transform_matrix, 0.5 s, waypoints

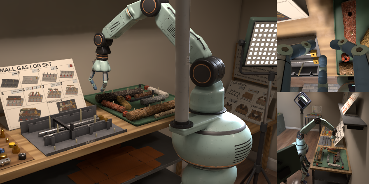R 539 174 137, -1 9 -100, -63 -78 -6, 32, tips 0 -24 146, 21 12 146, -21 12 147. Base. Camera -848 1095 636, 73 -62 -30, -64 -77 3
matrix: 0.778 -0.628 -0.013 0.539 -0.625 -0.776 0.091 0.174 -0.067 -0.063 -0.996 0.137; gripper: 0.032; thumb: 0.000 -0.024 0.146; index: 0.021 0.012 0.146; middle: -0.021 0.012 0.147
base: 0.000 0.000 0.000

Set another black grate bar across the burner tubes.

matrix: 0.429 -0.901 0.069 0.626 -0.903 -0.425 0.070 -0.009 -0.034 -0.093 -0.995 0.130; thumb: 0.000 -0.023 0.147; middle: -0.020 0.012 0.147
